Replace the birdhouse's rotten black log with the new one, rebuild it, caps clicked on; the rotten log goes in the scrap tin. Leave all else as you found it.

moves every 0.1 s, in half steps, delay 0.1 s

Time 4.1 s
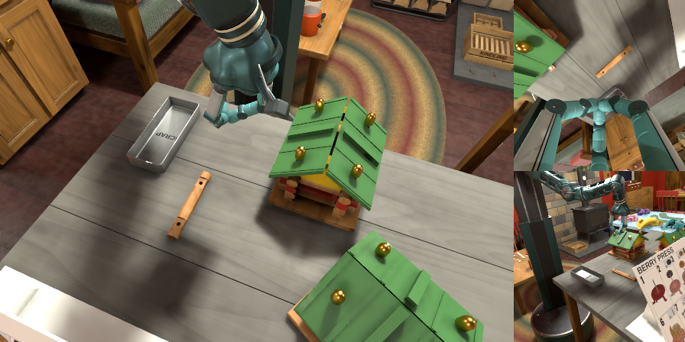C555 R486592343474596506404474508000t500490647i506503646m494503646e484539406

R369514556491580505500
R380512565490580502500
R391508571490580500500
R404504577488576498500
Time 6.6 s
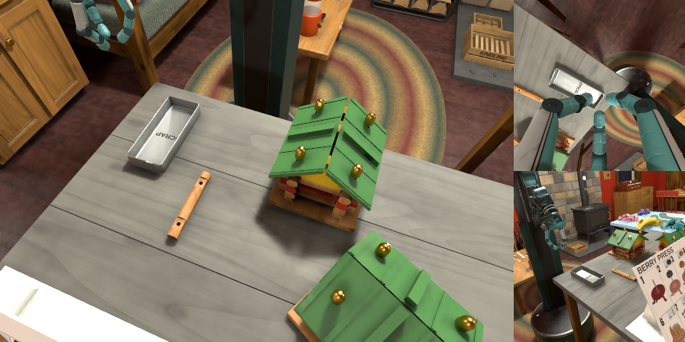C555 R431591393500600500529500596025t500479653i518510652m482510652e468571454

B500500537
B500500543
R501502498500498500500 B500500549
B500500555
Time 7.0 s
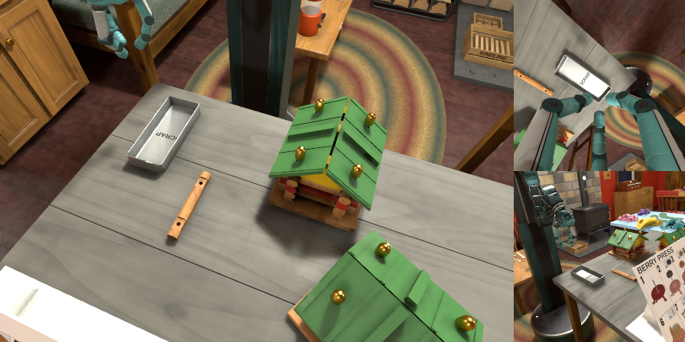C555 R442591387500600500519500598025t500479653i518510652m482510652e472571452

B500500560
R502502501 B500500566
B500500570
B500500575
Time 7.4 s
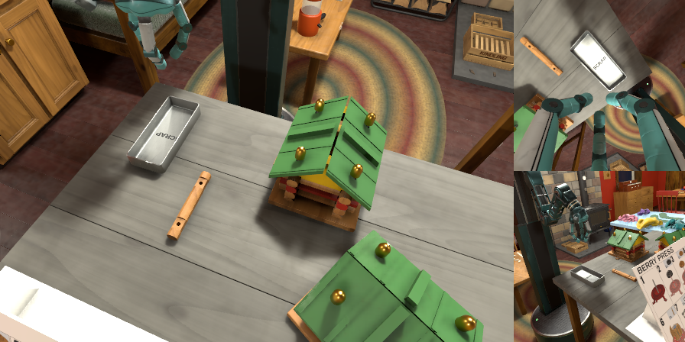C555 R461591379500600500501500600025t500479653i518510652m482510652e480571449

B500500578
B500500581
B500500583
B500500585
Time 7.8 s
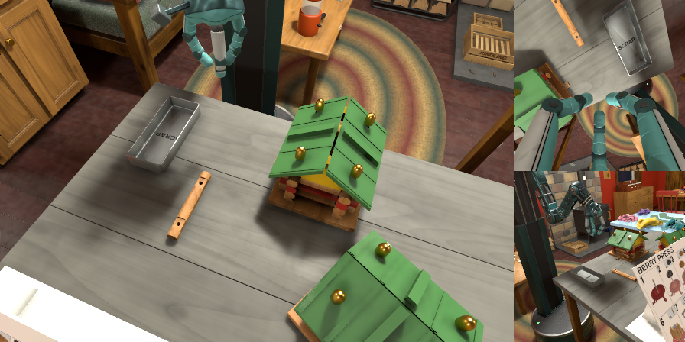C555 R488591375500600500478500598025t500479653i518510652m482510652e490571447

B500500587
B500500588
R502502501 B500500588
B500500587
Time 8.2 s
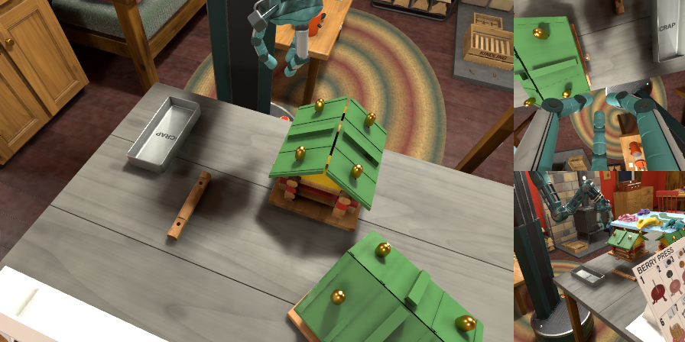C555 R518591377500600500454500589025t500479653i518510652m482510652e503571447

B500500586
B500500583
B500500581
B500500578
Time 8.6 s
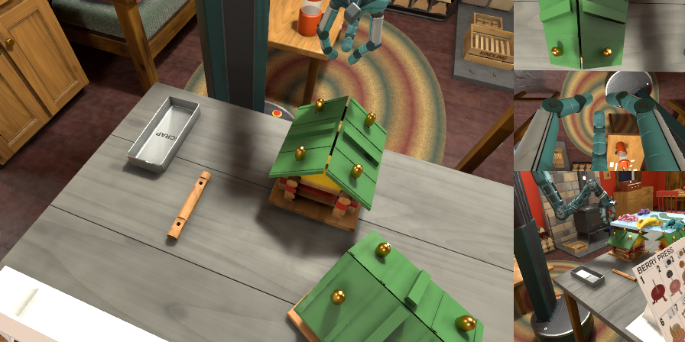C555 R547591387500600500434500575025t500479653i518510652m482510652e514571451

B500500574
B500500570
B500500565
R500502497 B500500560
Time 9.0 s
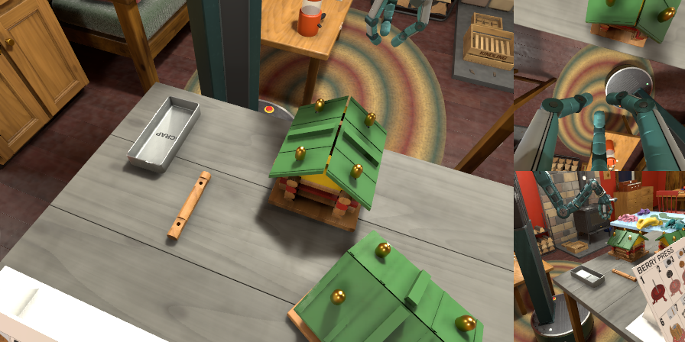C555 R569591401500600500419500559025t500479653i518510652m482510652e523571456

B500500555
B500500549
B500500543
B500500536
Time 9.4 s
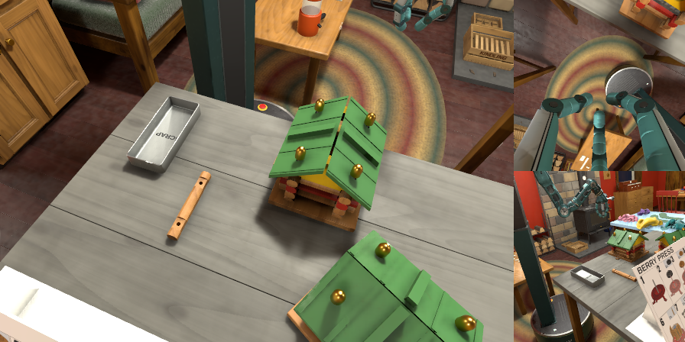C555 R583591414500600500410500545025t500479653i518510652m482510652e529571461

R498502499 B500500528
B500500521
B500500514
R498504499 B500500507
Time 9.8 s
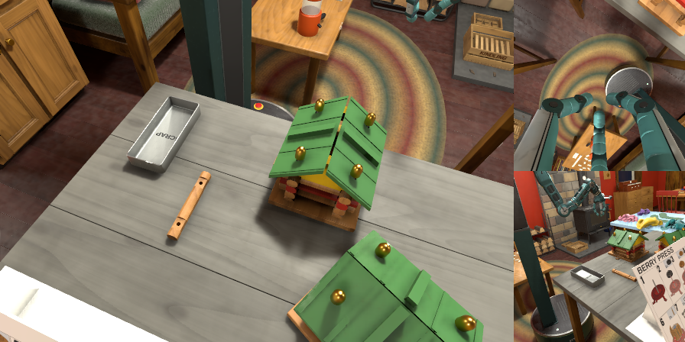C555 R589591421500600500407500537025t500479653i518510652m482510652e532571464

B501500498
R500502500500502500500 B504500488
R500502500 B508500476
B513500464
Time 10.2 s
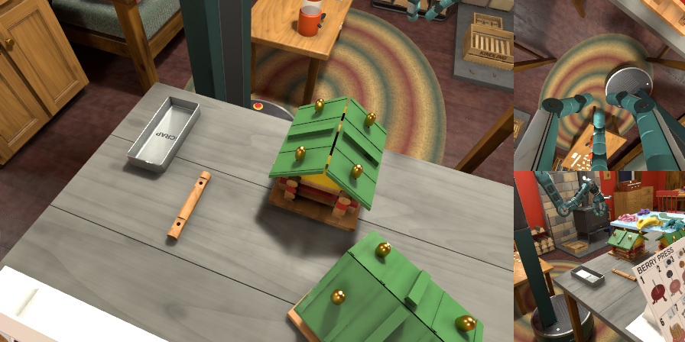C555 R590591422500600500407500537025t500479653i518510652m482510652e532571464

R501504496 B516499454
B519499444
B522499437
R498502499 B525498431
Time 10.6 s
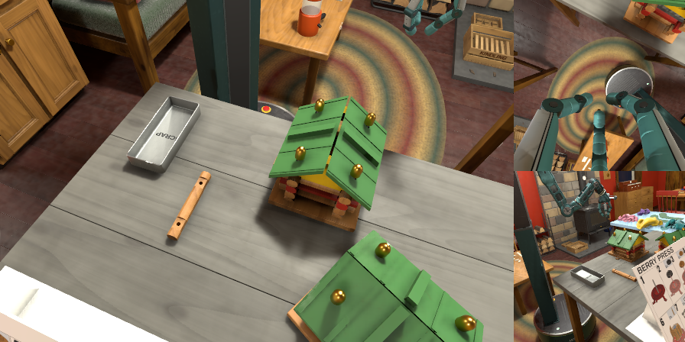C555 R585591406500600500413500549025t500479653i518510652m482510652e533571456

B526498425
B527498422
R500502497 B528498420
R498502499 B529498418
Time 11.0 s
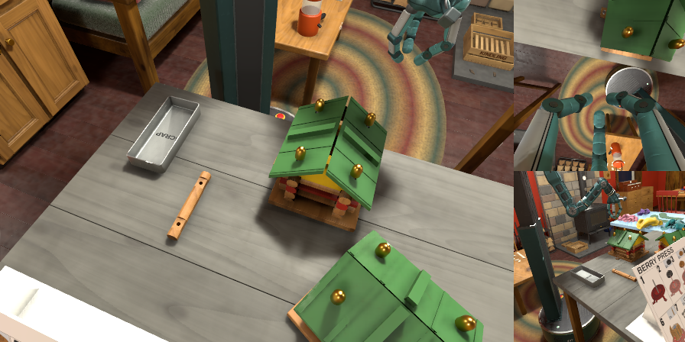C555 R572591382500600500425500566025t500479653i518510652m482510652e532571441

B529498419
B528498422
B526498426
B524498431
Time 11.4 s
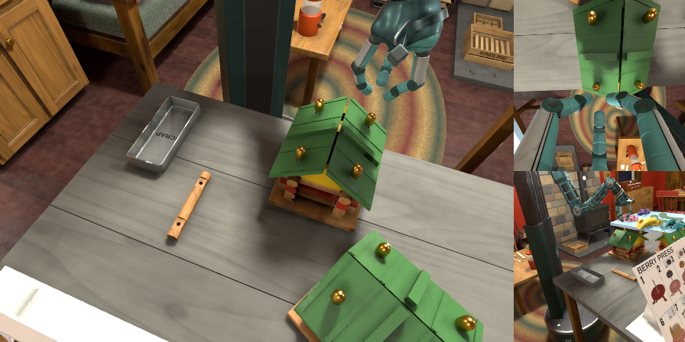C555 R553591358500600500443500582025t500479653i518510652m482510652e527571426

B522498439
B519499448
B515499458
R502502501 B511499467
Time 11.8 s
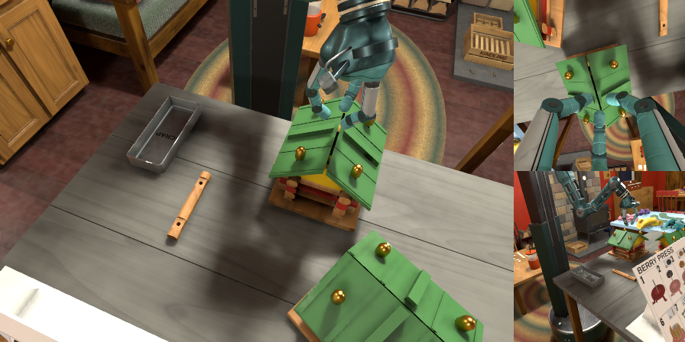C555 R534591344500600500459500591025t500479653i518510652m482510652e521571415

B508499477
B504499489
R503502503
hold
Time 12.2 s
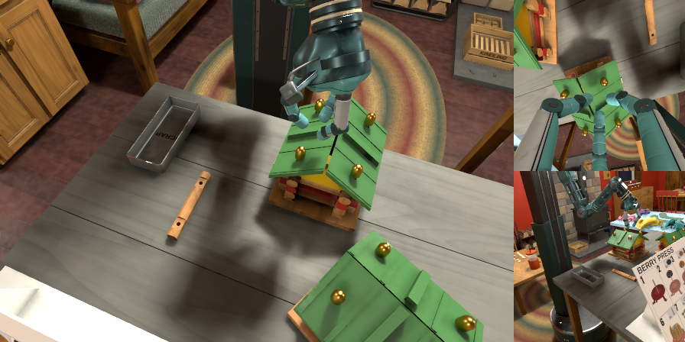C555 R526591339500600500465500594025t500479653i518510652m482510652e518571411

hold
hold
R498502499
hold
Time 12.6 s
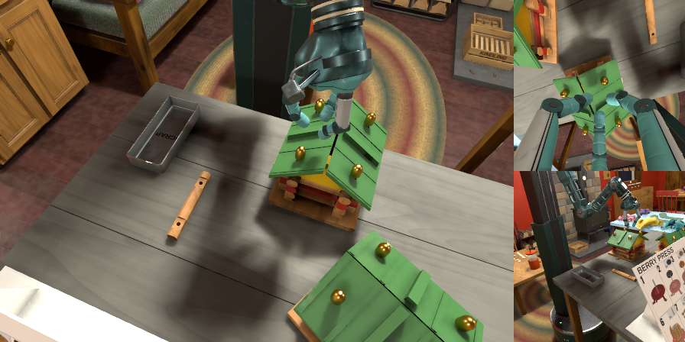C555 R526591339500600500465500594025t500479653i518510652m482510652e519571411

hold
hold
R484524497500502500500 B500500500
R471550492500504500500
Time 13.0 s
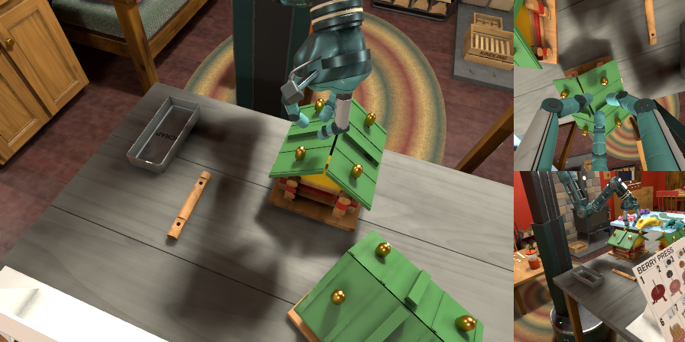C555 R526591339500600500465500594025t500479653i518510652m482510652e518571411

R477570494500504500500
R490574497500502500500
R497560500
R500540500
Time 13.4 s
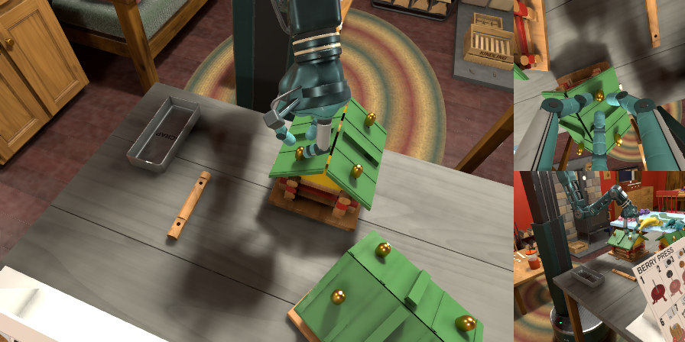C555 R522602338500600500467500595025t500479653i518510652m482510652e517573416

R502520501
hold
hold
hold
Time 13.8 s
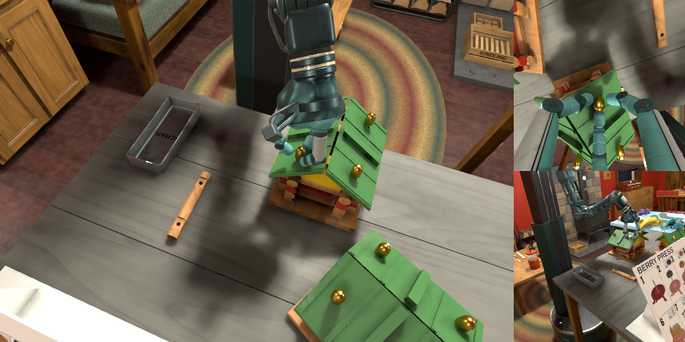C555 R522608338500600500468500595024t500480652i518510652m482510652e517573417

Rt500502500i498499500m502499500
Rt500504500i496498500m504498500
R500504500
Rt500504500i496497500m504498500
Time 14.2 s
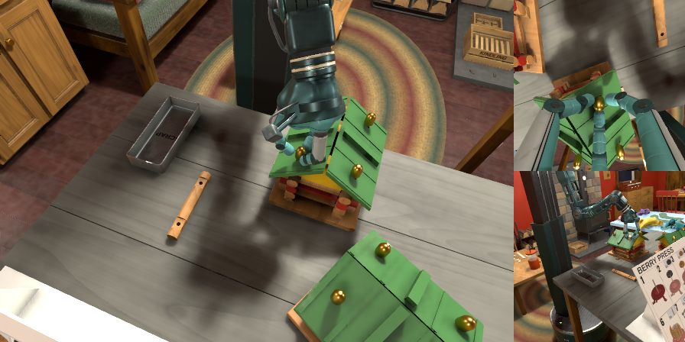C555 R522609338500600500467500595019t500483652i516509653m484509652e517573418

Rt500499500i496497500m504498500
Ri495497500m504498500
Rt500507497i490494495m509495495
Rt500524487i473484479m527484480
Rt500536475i460477458m540477459
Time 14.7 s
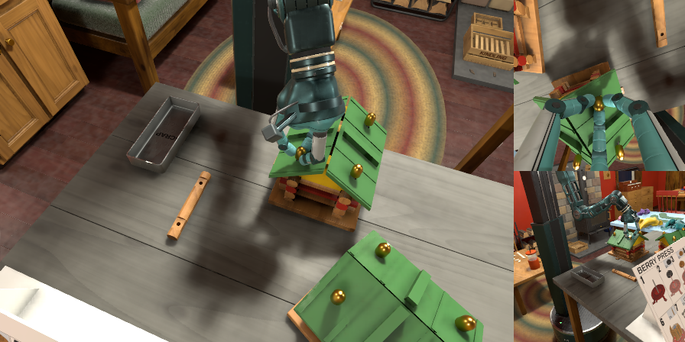C555 R522609339500600500467500595013t500484652i512507653m487507652e517573418

Rt500538471i457475452m542476453
R500498500i458476453m542476454
R500484500t500536472i458476454m542476455
R500468500
R500456500
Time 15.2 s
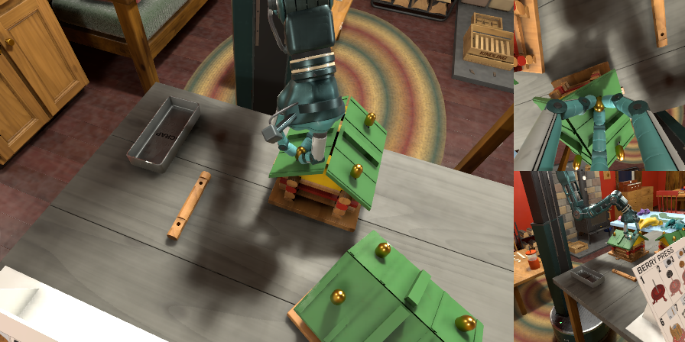C555 R522608338500600500467500595010t500486651i511507652m488507651e517573417

R497460503
R480464509501504498500
R455472518500510497500
R427498533500516497500
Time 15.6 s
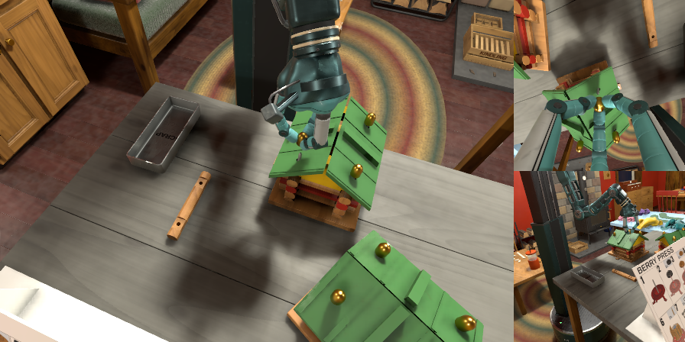C555 R520599339500600500468500595010t500486651i511507652m488507651e517572415

R411530546500520500500
R422572545500518500500
R447608534500512503500
R468630520502508504500
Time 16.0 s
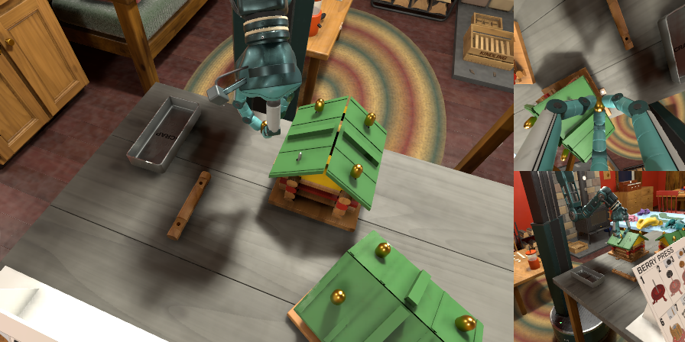C555 R504604347502600499480501598010t500486651i511507652m488507651e514574424

R484634510
R493626505499502502500
R497610503
R497578500
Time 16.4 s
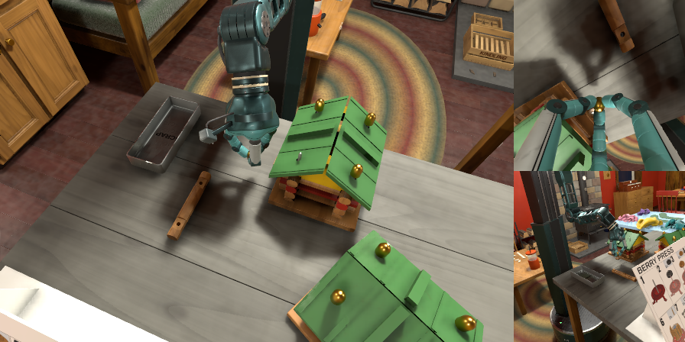C555 R500631351501600501484500599010t500486651i511507652m488507651e516575431

R498548499499500502500
R501524498
hold
hold
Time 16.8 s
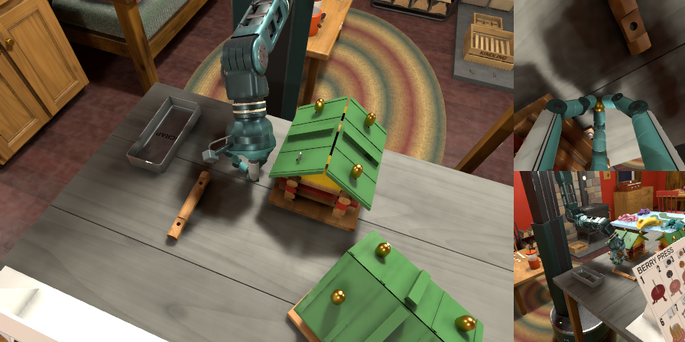C555 R499642351500600500485500599010t500486651i511507652m488507651e516575431

Rt500529480i465481468m535481469
Rt500511495i486492492m514492492
Rt500499500i500500501m500500501
Rt500499500i501500500m499500500
Rt500499500i501501500m499501500
Rt500499499i501501499m499501499
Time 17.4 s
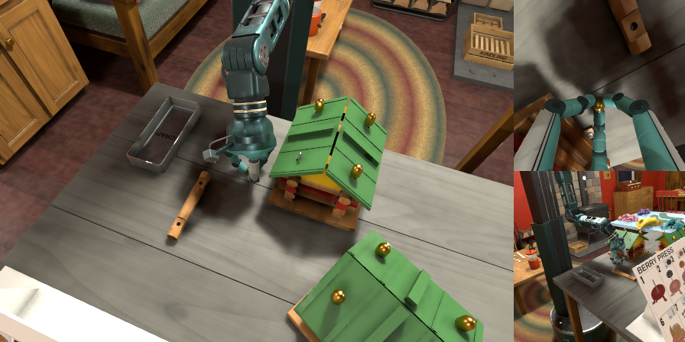C555 R500642351500600500485500599015t500484652i514508653m486508652e516575431

R500504500t500498499i501501499m498501499
Ri501501499
R500498500
R500472500t500500501i503501500m499501500
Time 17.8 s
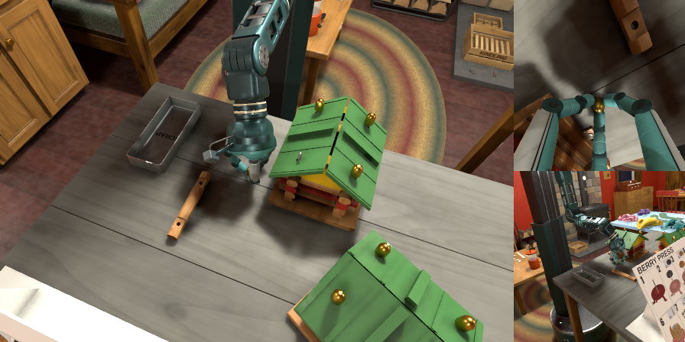C555 R500642351500600500485500599018t500482651i515508652m485509651e516575431

R502440501500498500500t500499501m498501501
R507406501500494497500t500498501i502501501
R515386504497490495500t500498501m498501501
R528378510493480492500i501501501
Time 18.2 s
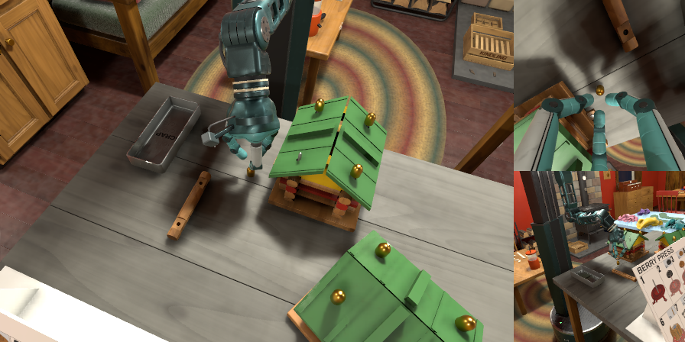C555 R500630351501600499483501598022t500481651i517510652m483510652e516575432

R544382515492468488500
R566394520491452485500
R586412524490440484500
R608440526492430488500
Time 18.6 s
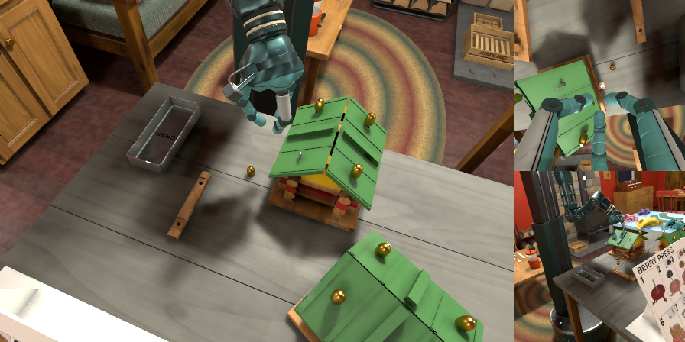C555 R512603354510599493457510590024t500480652i518510653m482510652e516575432

R622466527494424495500
R632490525499422504500
R634510519501426514500
R626526510502434520500
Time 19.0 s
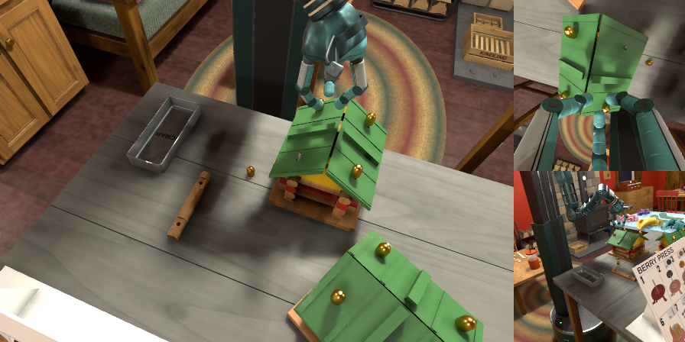C555 R537597359512599497417512555024t500480652i518510653m482510652e517575429

R610534504502446520500
R574540501500464513500
R538544500501482506500
R513542500
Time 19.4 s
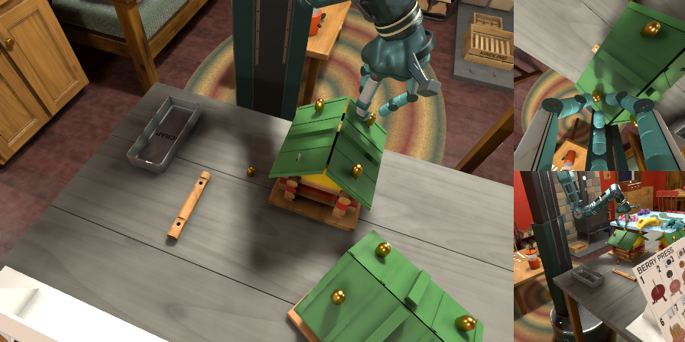C555 R555602360500600500404500526024t500480652i518510653m482510652e522574422

R503532500
R500520500498500499500
hold
hold
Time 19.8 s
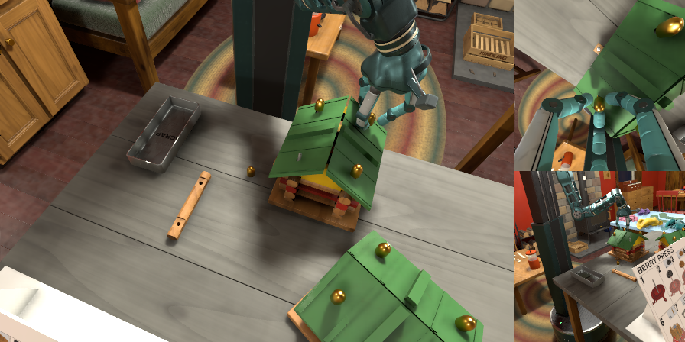C555 R557609360500600500403500524024t500480652i518510653m483510652e522574423

R500502500
Rt500502501i497498500m501499501
Rt500505500i495497499m503498500
Rt500505500i495497500m504498500
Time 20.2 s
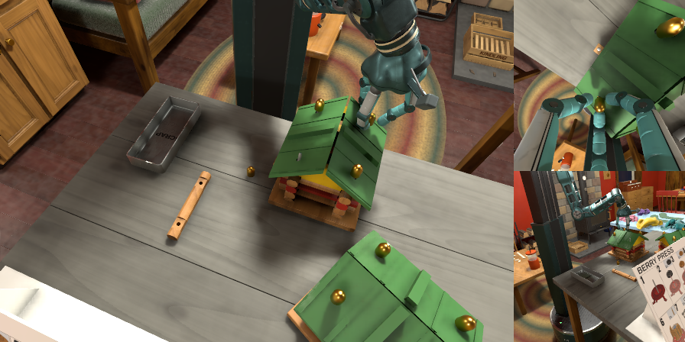C555 R557609360500600500403500524022t500480653i517510653m483510652e522574424

Rt500506500i495497500m504497500
Rt500505500i501500500m504498500
Rt500507497i490494495m509495496
Rt500522486i472484478m527484479
Rt500528480i464479469m535480470
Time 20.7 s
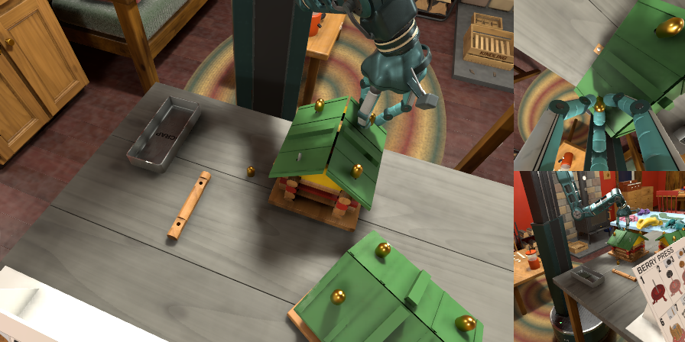C555 R557609360500600500403500524015t500486653i514508653m486508653e522574424

R498500499
R498486499i466480471m533481472
R498470499t500528480i464479468m535480469
R500458500t500531477i461478462m538478463
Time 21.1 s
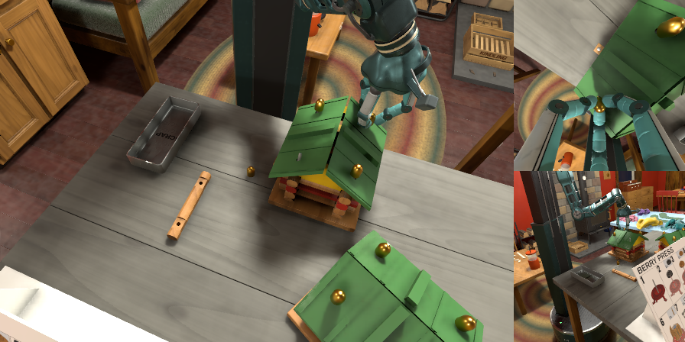C555 R557608360500600500403500524011t500488651i512507652m487507652e522574423

R497460500t500526483i465480470m534481471
R484462497498500496500t500525483i466481471m533481472
R464462494493500492500
R429460489487502484500
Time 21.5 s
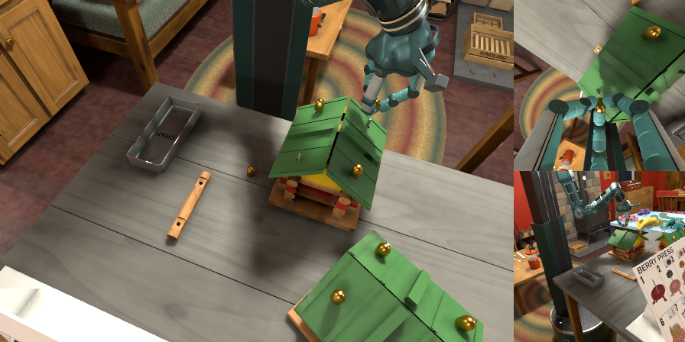C555 R556599359501600499403501524011t500488651i513507652m487507652e523574421

R400458483478504477500
R381462481467504474500t500527481i464480468m535481469
R377470477464506478500t500530478i461478462m538479463
R378482473464508487500t500533474i458476456m541477457
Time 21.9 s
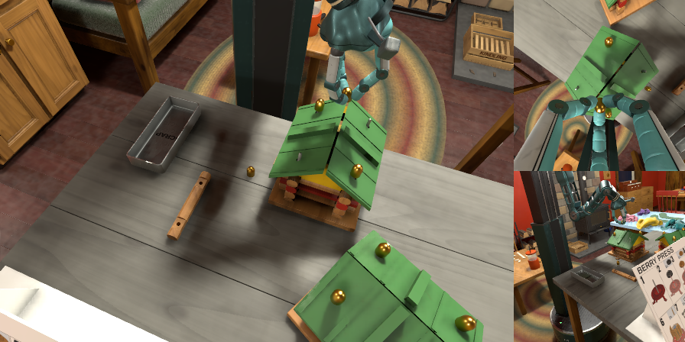C555 R537590356516597483405520524011t500488651i512507652m487507651e517575425

R380494467473508496500t500534473i457476454m542476455
R384520465489510507500i457476454
R391544463509510518500i457476454m542477455
R408574464528508523500
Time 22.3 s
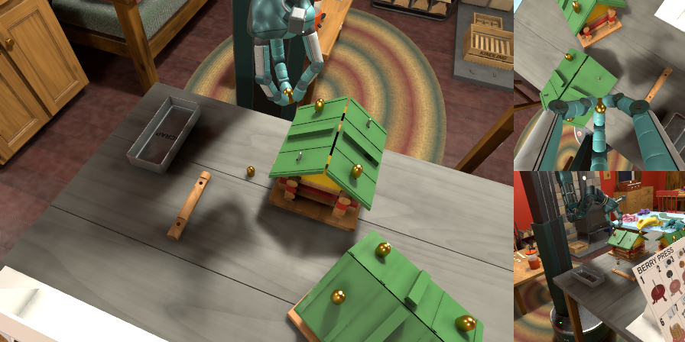C555 R512589350519591464408529525010t500488651i512507651m488507651e511575426

R426596468539508521500
R448612476540506517500i457476454m543477455
R465620482533504514500i457476454m543477455
R480626489522502510500i457476454m543477455
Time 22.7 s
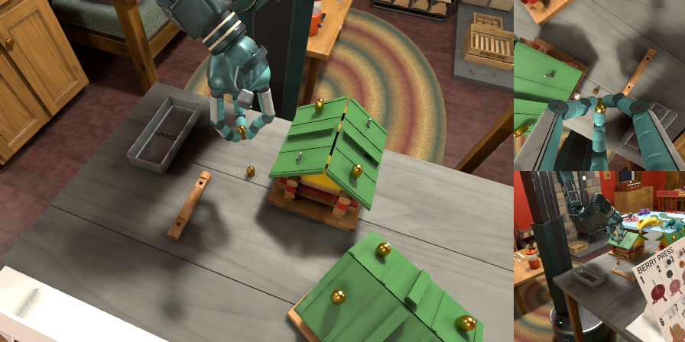C555 R495607345505599486407510534010t500488650i512507651m488507651e505571415

R487628494517502508500i457476454m543477455
R493614497509502505500i456476453m543477454
R497596497503500503500i456476453m543477454
R500570500t500533474i456476453m543477454
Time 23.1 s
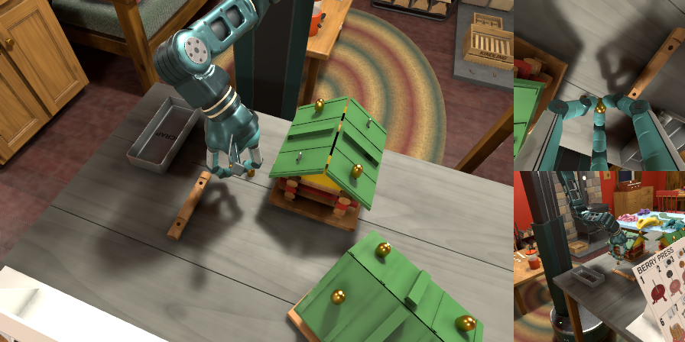C555 R491632343501600500407501536010t500488650i512507651m488507651e503569409

R501544498i456476453m543477454
R501520498i456476453m543477454
Rt500529479i460478461m540479462
Rt500524484i464481470m535483470
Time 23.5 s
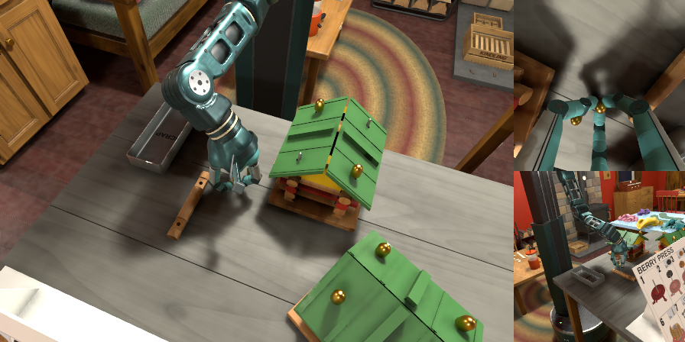C555 R491642343500600500407500536010t500488650i512507651m488507651e503568407

Rt500524485i465482471m534483471
Rt500519489i472485480m528487480
R500504500t500507497i489495495m510495495
Rt500500499i500500501m500500501
